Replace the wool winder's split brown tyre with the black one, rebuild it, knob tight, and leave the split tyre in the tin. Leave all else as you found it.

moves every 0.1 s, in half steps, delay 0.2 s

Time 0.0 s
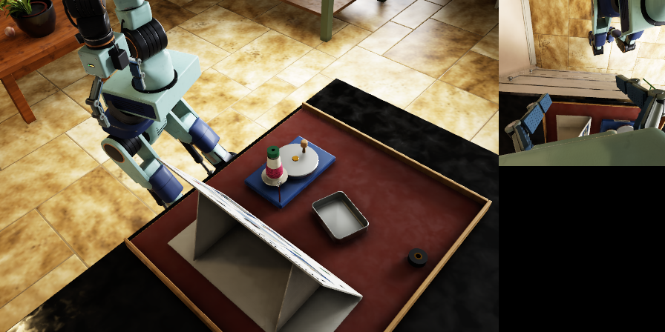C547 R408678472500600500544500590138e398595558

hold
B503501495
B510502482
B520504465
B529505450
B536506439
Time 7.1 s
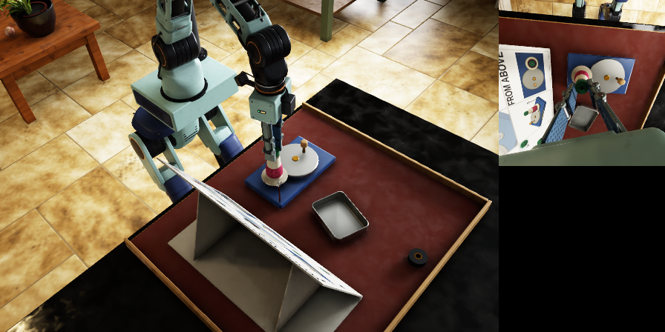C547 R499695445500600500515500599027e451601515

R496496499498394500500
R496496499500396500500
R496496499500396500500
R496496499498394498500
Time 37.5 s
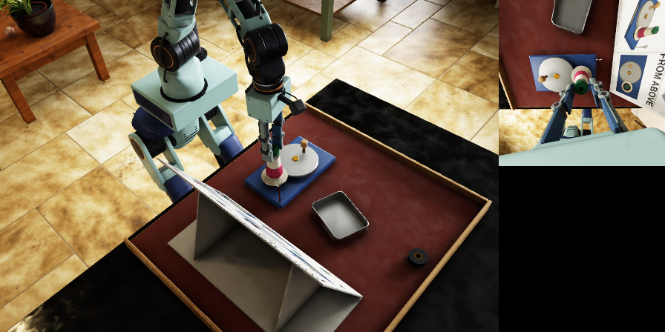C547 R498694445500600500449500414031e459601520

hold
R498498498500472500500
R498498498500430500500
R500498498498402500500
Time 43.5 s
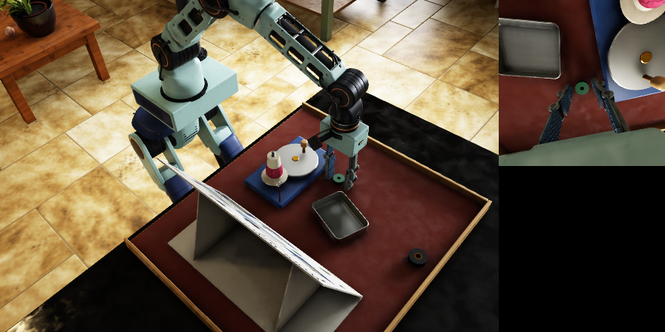C547 R539721445500600500430499571046e476621496

R480418499
R464416500
R445422501
R431432499
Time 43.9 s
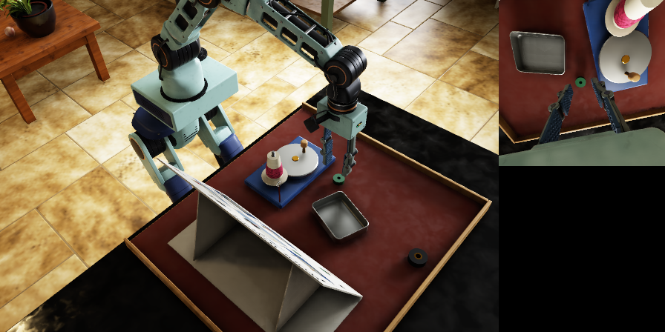C547 R533704445500600500430500571046e470614500

R425442498
R417450499
R413456500
R411466498
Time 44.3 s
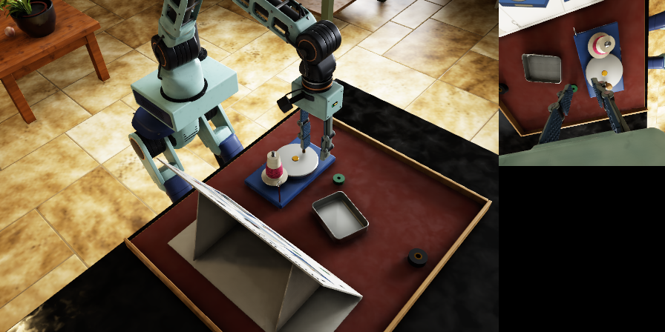C547 R519693445500600500430500571046e458606507

R417476499500500502500
R433490499
R455502499
R478506500
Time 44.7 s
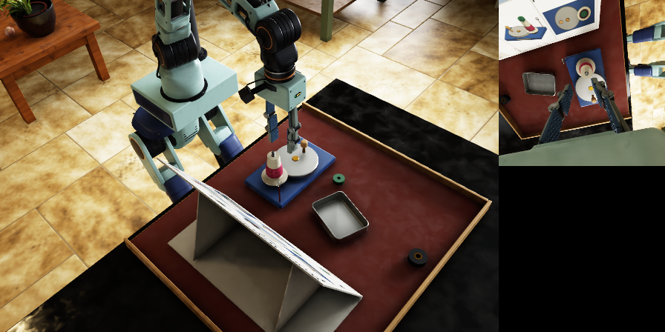C547 R500687445500600500430500571046e449601514

R494502499
hold
hold
R500526500
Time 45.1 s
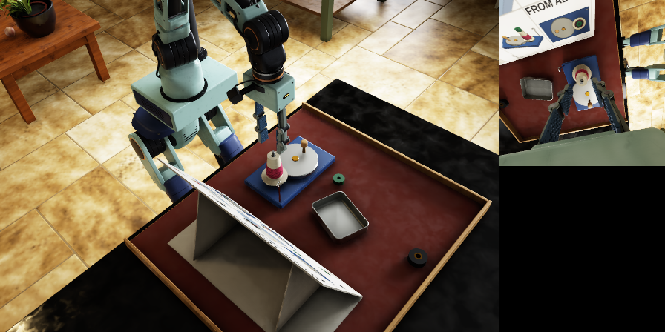C547 R498688445500600500430500571046e448600515

R500552500
R500558500500500500503
R500546500
R498532500
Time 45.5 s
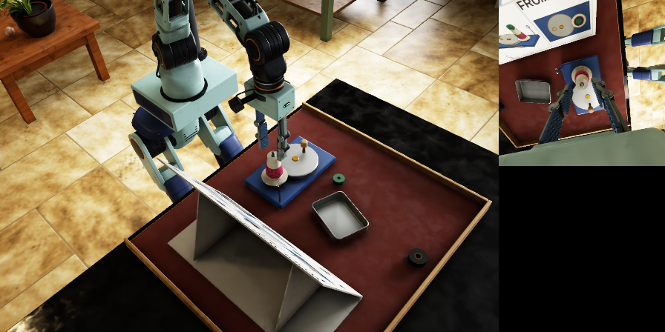C547 R498698445499600500430499571049e449601513

R500520500
R500510500
R500504500
hold
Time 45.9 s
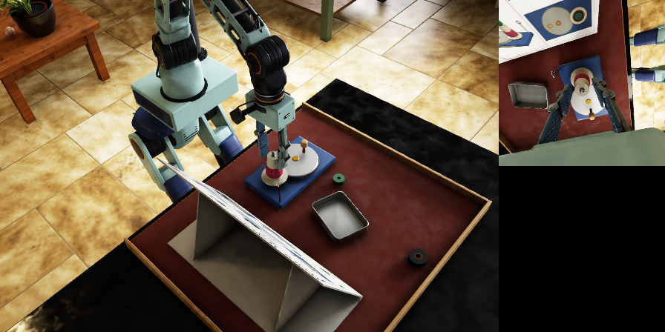C547 R498702445500600500430500571049e450602511

R500500500500500500460
R500500500500500500460
R500500500500500500460
R500500500500500500463
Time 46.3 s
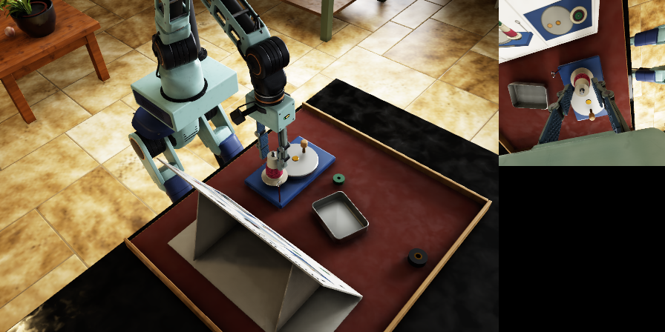C547 R498702445500600500430500571032e450602511

hold
hold
hold
hold
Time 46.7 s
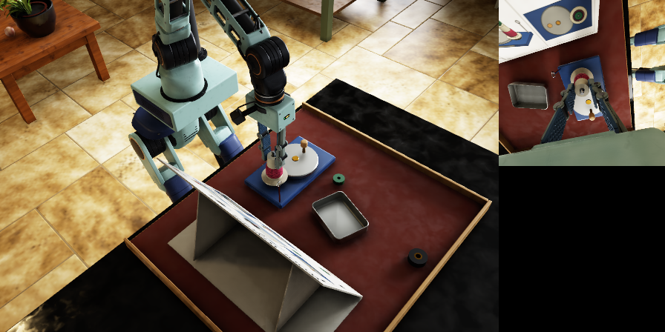C547 R498702445500600500430500571031e450602511

R500480500
R500456500
R500430500
R500418500
R500416500
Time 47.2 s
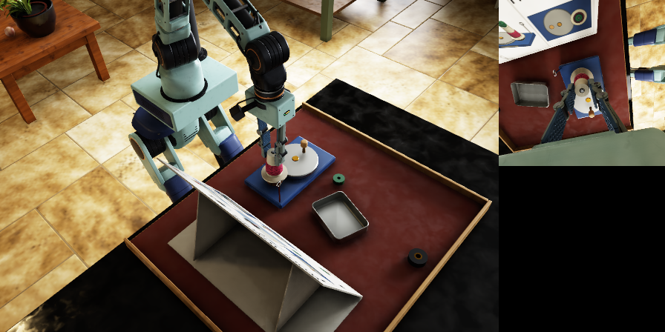C547 R498693445500600500430500571031e449600514

R502422502
R513440504
R528462508
R557490513
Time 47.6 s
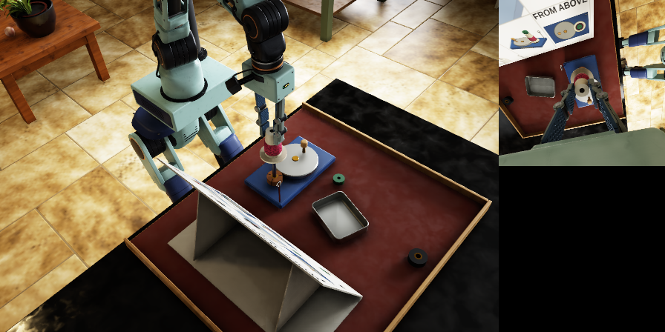C547 R499676445500600500430500571031e448600516

R580510521
R593524525
R596534527
R594542527
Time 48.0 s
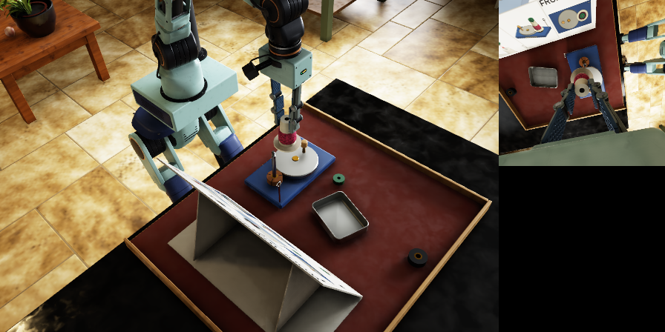C547 R515677449499600500430499571031e455602512

R591546526
R589550524
R587552524
R585558525
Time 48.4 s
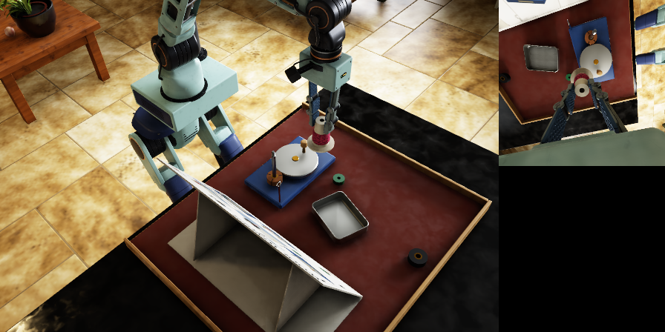C547 R535687454499600500430499571031e466609507

R578562522
R568566519
R553566514
R528556508
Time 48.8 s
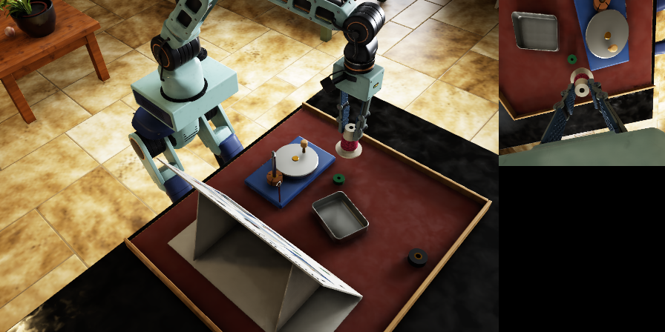C547 R552700459499600500430499571031e478617504

R509544503
R500528500
R500516498
R500508500
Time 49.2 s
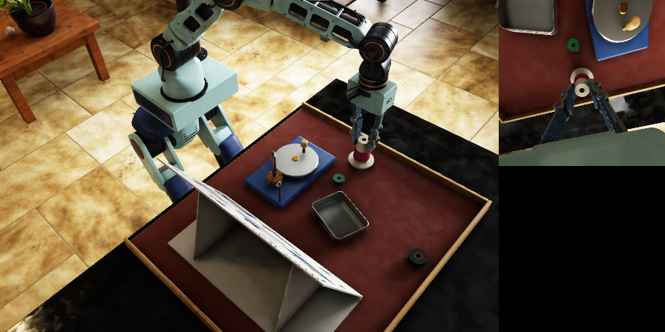C547 R556711460499600500430500571031e482620502

R500504500500500500519
R500502500
hold
hold
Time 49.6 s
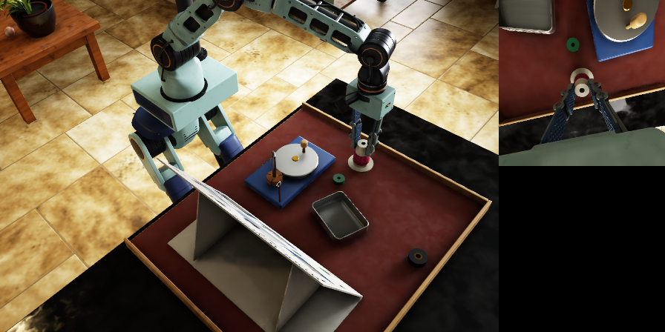C547 R556712460500600500430500571031e482621502

hold
hold
hold
hold
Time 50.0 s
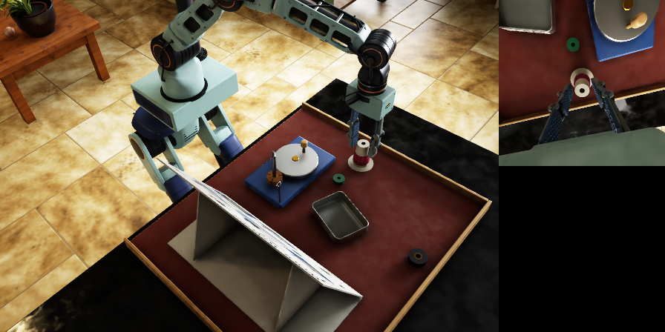C547 R556712460500600500430500571050e482621502

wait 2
R500474500
R498450500
R485446496
R466456491496500503500
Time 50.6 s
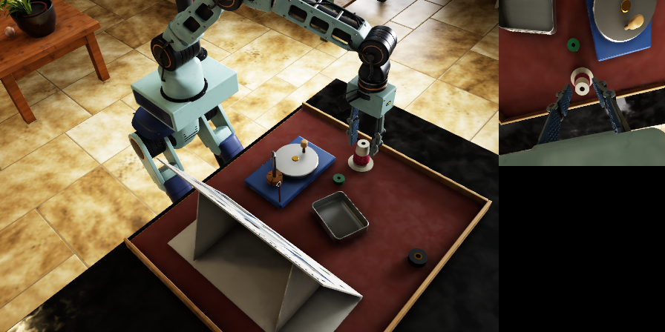C547 R556706460500600500430500571050e481620503

R436462482493500507500
R411466478491500509503
R396470472490500512500
R392474471488500514500
